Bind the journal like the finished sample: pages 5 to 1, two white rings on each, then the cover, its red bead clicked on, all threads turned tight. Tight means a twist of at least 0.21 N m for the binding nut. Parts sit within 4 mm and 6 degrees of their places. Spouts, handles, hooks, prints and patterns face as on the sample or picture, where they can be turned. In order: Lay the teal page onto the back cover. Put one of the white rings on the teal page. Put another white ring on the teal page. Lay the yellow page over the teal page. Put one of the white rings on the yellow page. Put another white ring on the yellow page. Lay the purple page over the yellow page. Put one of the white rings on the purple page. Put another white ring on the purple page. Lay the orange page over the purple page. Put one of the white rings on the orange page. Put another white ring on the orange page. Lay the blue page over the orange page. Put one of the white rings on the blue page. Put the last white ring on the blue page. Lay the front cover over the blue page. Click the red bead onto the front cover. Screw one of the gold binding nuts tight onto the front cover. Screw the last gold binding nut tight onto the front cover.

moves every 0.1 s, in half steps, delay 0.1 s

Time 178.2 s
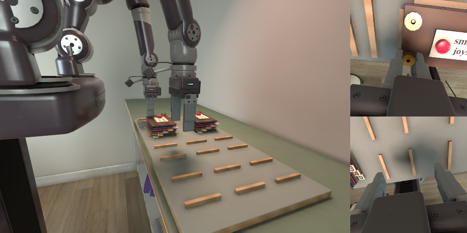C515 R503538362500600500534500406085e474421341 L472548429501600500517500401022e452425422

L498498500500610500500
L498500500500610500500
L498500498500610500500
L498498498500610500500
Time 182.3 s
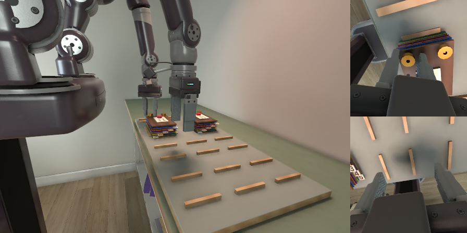C515 R503538363500600500534500406085e474421341 L472548430500600500600500492033e452425422

L498500498500392500500
L500500498500392500500
L500498500500392500500
L498498500500400500500
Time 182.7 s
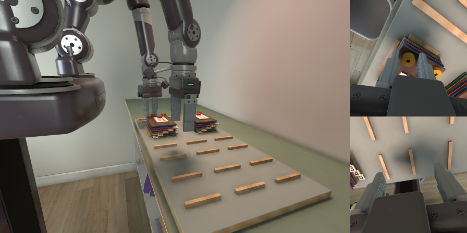C515 R503538363500600500534500406085e474421341 L472548429500600500568500573033e453425422

L498498498500436500500
L498498498
hold
hold
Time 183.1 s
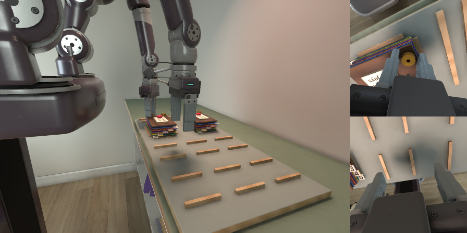C515 R503538363500600500534500406085e474421341 L472548429500600500526500597033e452425422

L498498500502500500467
hold
hold
hold
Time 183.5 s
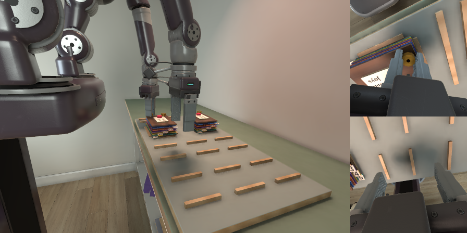C515 R503538363500600500534500406085e474421341 L472548429500600500526500597022e452425422

L498498498498508498500
L498498498498546498500
L498500498500584500500
L500500498500604500500
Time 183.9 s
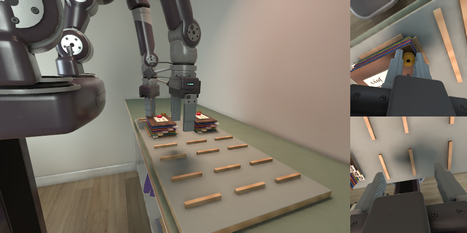C515 R503538363500600500534500406085e474421341 L472548429500600500539500592022e452425422

L498500498498606500500
L498498500498608500500
L498500500498608500500
L498500498498608502500
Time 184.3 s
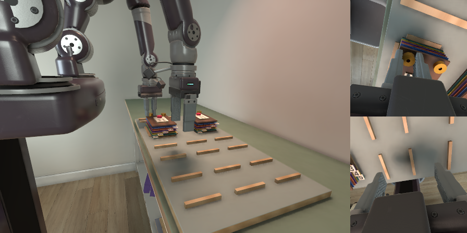C515 R503538362500600500534500406085e474421341 L472548429501600501593499538022e452425422

L498500498498608502500
L498500498498608502500
L498500500498606502500
L498500500498608502500
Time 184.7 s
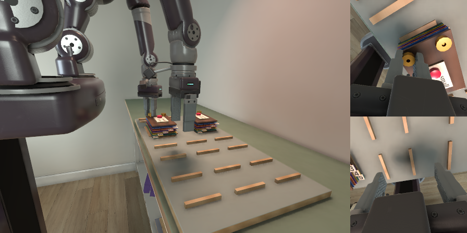C515 R503538362500600500534500406085e474421341 L472548429501600501591500459022e452425422

L498500498500608502500
L498500498500608502500
L498500500500608502500
L498500500500608502500e498504500
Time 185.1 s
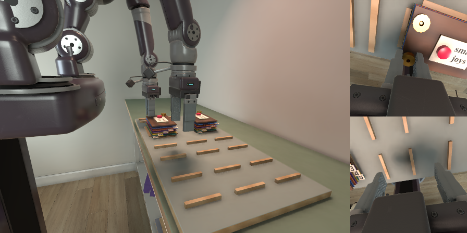C515 R503538363500600500534500406085e474421341 L472548429501600500535500406022e452425422

L498500500500608502500
L498500500502608502500
L498500500502608502500
L498500500502608500500
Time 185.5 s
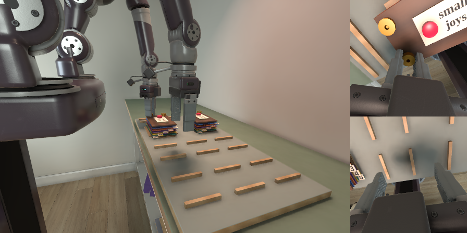C515 R503538363500600500534500406085e473421341 L472548429501600499466500406022e452425422

L498500500502608500500
L498498500502608500500
L498498500502608500500
L498498500502608500500
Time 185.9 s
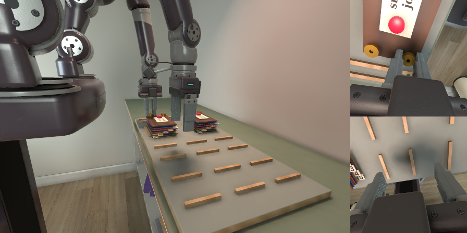C515 R503538363500600500534500406085e473421341 L472548429500600499405500469022e452425422

L498498500500608500500
L498498498500608500500
L498498498500600498500
L498498500500564498500
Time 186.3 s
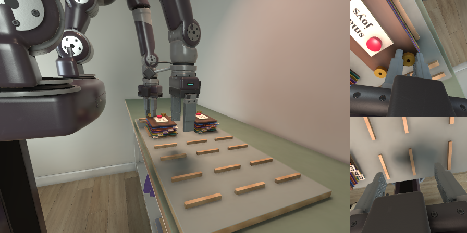C515 R503538363500600500534500406085e473421341 L472548429500600500412500547022e452425422

hold
hold
hold
L500498498500500500511
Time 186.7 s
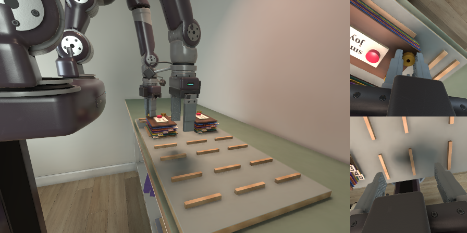C515 R503538362500600500534500406085e473421341 L472549429500600500428500570022e452425422

hold
hold
L498500500
L498500500500476498500
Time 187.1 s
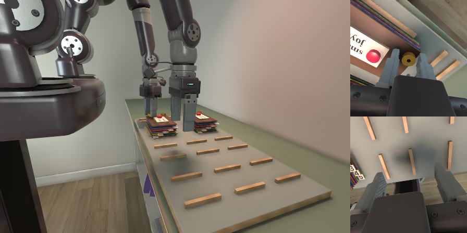C515 R503538363500600500534500406085e473421341 L472548429500600500428500570033e452425422

L498498500500432500500
L498498498502402500500
L498498498502394500500
L498498498500392500500
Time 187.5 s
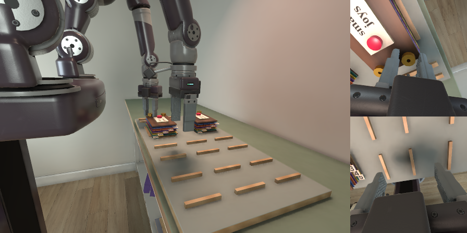C515 R503538363500600500534500406085e473421341 L472549429500600500403500525033e452425422

L498498500500392500500
L498498500500392500500
L498498498500392500500
L500500498500392500500
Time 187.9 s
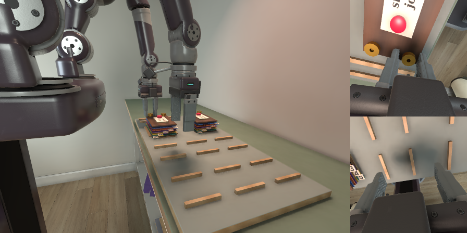C515 R503538363500600500534500406085e473421341 L472548430500600500415500447033e452425422

L500500498500392500500
L498498498500392500500
L498498498500392500500
L498498500500392500500
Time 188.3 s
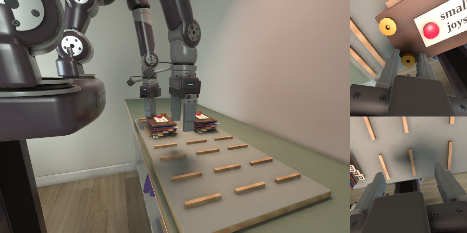C515 R503538363500600500534500406085e473421341 L472549429500600500479500402033e452425422

L498498500500392500500
L498498498500392500500
L498498498500392500500e496502496
L498498498500392500500
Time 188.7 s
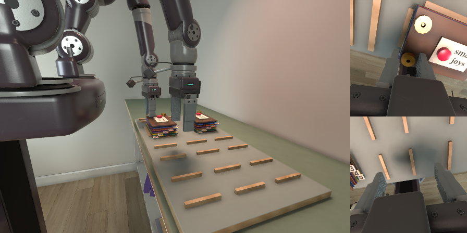C515 R503538363500600500534500406085e473421341 L472549429500600500548500412033e453425422

L498498498500392500500
L498498498500392502500
L498500500500392502500
L500500500500392500500
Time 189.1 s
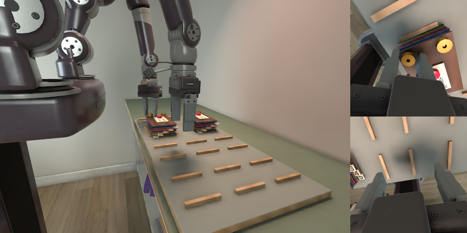C515 R503538363500600500534500406085e473422341 L472548429500600500599500483033e452425422

L500498498502392498500
L498498498502392500500
L498498498500392500500
L498500500500392500500
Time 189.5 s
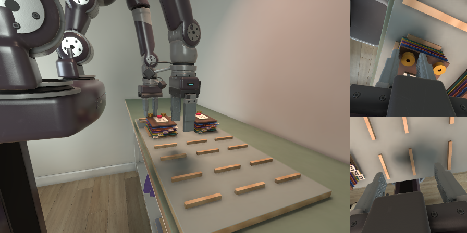C515 R503538363500600500534500406085e473422341 L472549429500600500586500551033e452425422

L498498500500392500500
L498498498500416500500
L498498498502460500500
L498498498502490500500
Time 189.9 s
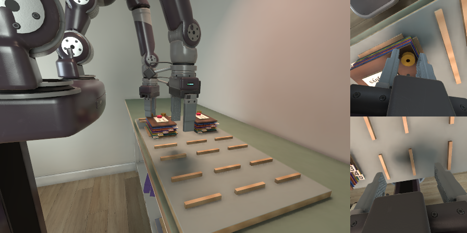C515 R503538363500600500534500406085e473422341 L472549429500600500526500597033e452425422

hold
hold
L498500500500500500467
hold
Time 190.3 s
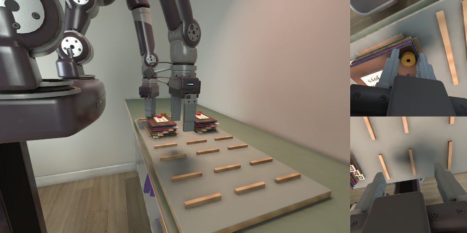C515 R503538363500600500534500406085e473422341 L472549429500600500524500597030e452425422

hold
hold
L498498500500524500500
L498498500500568500500
L498500500500598500500
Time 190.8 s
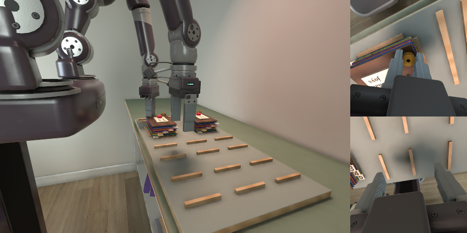C515 R503538362500600500534500406085e473422341 L472549429500600500531500595022e452425422

L498500500498608500500
L498498500498608500500
L498500500500608500500
L498500500500608500500
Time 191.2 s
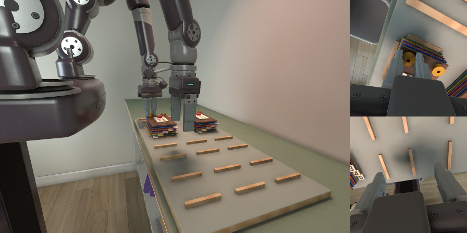C515 R503538362500600500534500406085e473422341 L472549429500600500588500548022e452425422

L498498500498608500500
L500498500498608502500
L500500500500608502500
L498500500500608500500
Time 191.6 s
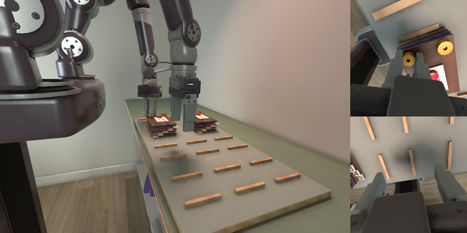C515 R503538363500600500534500406085e473422341 L472548429500600500595500470022e452425422

L498500500500608500500
L500500500500608502500
L500500500500608502500
L500500500500608502500
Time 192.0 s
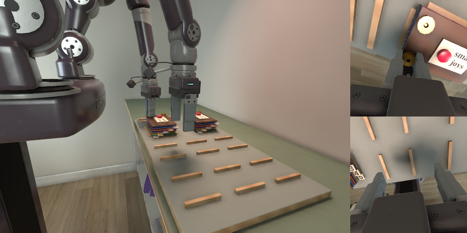C515 R503538363500600500534500406085e473422341 L472549429501600500545500411022e452425422

L498500500500608502500
L498500500500608502500
L498500498500608500500
L498500498500608500500
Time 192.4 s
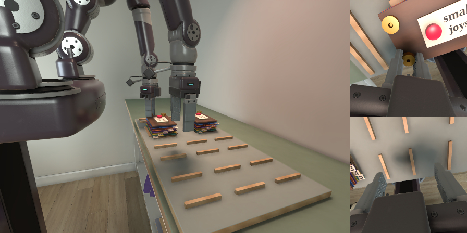C515 R503538363500600500534500406085e473422341 L472549429501600500467500406022e453425423

L500500498500610502500
L498500498500610502500
L498500498500608500500
L498500500500608500500
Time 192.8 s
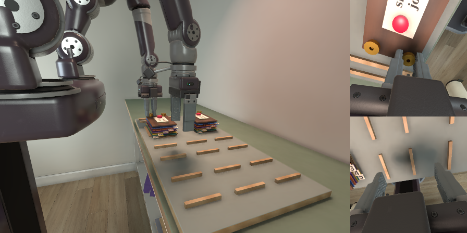C515 R503538363500600500534500406085e473422341 L472549429500600500409500459022e453425423

L498498500500608500500
L498498498502608500500
L498500498500608500500
L498500500500582500500
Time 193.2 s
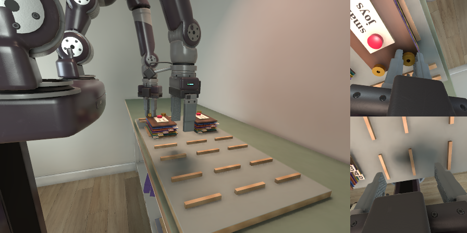C515 R503538362500600500534500406085e473422341 L472549429500600500404500528022e453425422

L498498500500540500500
hold
hold
L498498500500500500500
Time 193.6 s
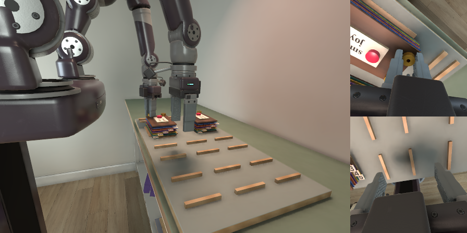C515 R503538363500600500534500406085e473422341 L472549429500600500428500569022e453425422

L500498500500500500511
hold
hold
L498500498
L496500498500476500500
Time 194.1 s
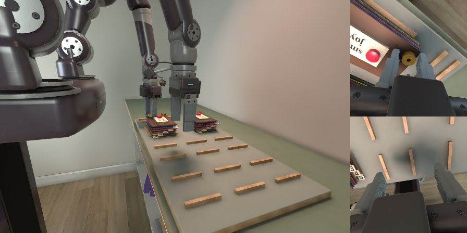C515 R503538363500600500534500406085e473422341 L472549430500600500428500569033e453425422

L498498498502434500500
L498498498502402500500
L498498498500394500500
L498498500500392500500
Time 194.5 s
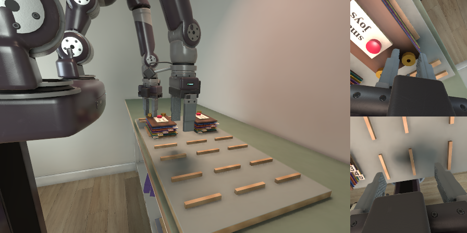C515 R503538363500600500534500406085e473422341 L472549429500600500406500534033e453425422

L500498500500392500500
L500498498500392500500
L498498498502392500500
L498498498502392500500
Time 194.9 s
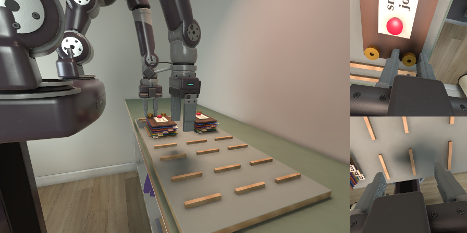C515 R503538363500600500534500406085e473422341 L472549429500600500410500456033e453425422

L498498500500392500500
L498500500500392500500
L498500498500392500500
L498498498500392500500
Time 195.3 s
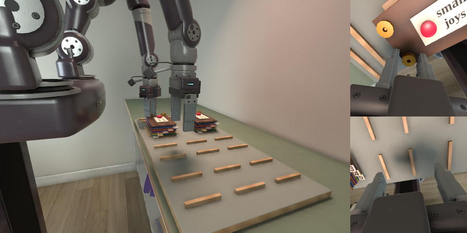C515 R503538363500600500534500406085e473422341 L472549430500600500470500405033e453425422

L498498498500392500500
L498498498500392500500
L498498498500392500500
L498498500500392500500
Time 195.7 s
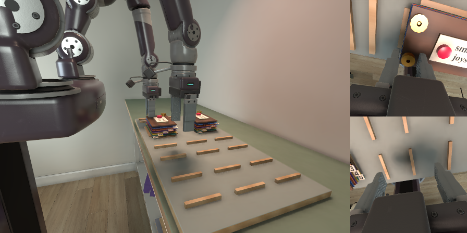C515 R503538363500600500534500406085e473422341 L472549429500600500548500412033e452425422

L498498500502392500500
L498498498502392500500
L500498498500392500500
L500500498500392500500
